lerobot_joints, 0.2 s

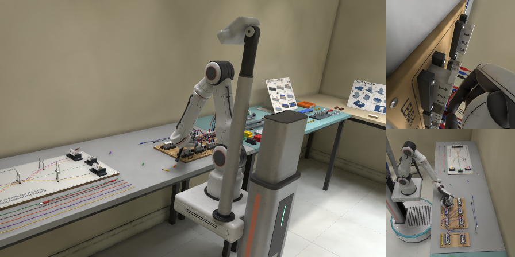R joints 6 14 143 -136 72 62, 466 -289 59, -18 -91 -36, 98 -19 0, 0, tips 22 56 154, 26 76 157, 10 64 89, -14 61 79, -31 60 72. Torso joints 414. Base. Camera -766 1263 785, 61 -73 -31, -74 -66 12
{"j1.pos": 6.5, "j2.pos": 13.8, "j3.pos": 142.9, "j4.pos": -136.0, "j5.pos": 72.1, "j6.pos": 61.6, "grip.pos": 0, "thumb_x.pos": 22.2, "thumb_y.pos": 55.8, "thumb_z.pos": 154.5, "index_x.pos": 26.2, "index_y.pos": 76.2, "index_z.pos": 157.4, "middle_x.pos": 9.6, "middle_y.pos": 63.7, "middle_z.pos": 88.6, "ring_x.pos": -14.2, "ring_y.pos": 61.5, "ring_z.pos": 79.5, "little_x.pos": -31.4, "little_y.pos": 59.7, "little_z.pos": 72.5, "t1.pos": 413.7, "forward.pos": 0.0, "left.pos": 0.0, "turn_left.pos": 0.0}

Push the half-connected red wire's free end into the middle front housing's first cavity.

{"j1.pos": 6.4, "j2.pos": 13.3, "j3.pos": 142.8, "j4.pos": -135.4, "j5.pos": 71.8, "j6.pos": 60.7, "grip.pos": 0, "thumb_x.pos": 28.8, "thumb_y.pos": 79.0, "thumb_z.pos": 140.6, "index_x.pos": 31.3, "index_y.pos": 53.7, "index_z.pos": 142.0, "middle_x.pos": 9.5, "middle_y.pos": 63.7, "middle_z.pos": 88.5, "ring_x.pos": -14.9, "ring_y.pos": 60.9, "ring_z.pos": 79.6, "little_x.pos": -31.0, "little_y.pos": 59.6, "little_z.pos": 72.1, "t1.pos": 413.6, "forward.pos": 0.0, "left.pos": 0.0, "turn_left.pos": 0.0}
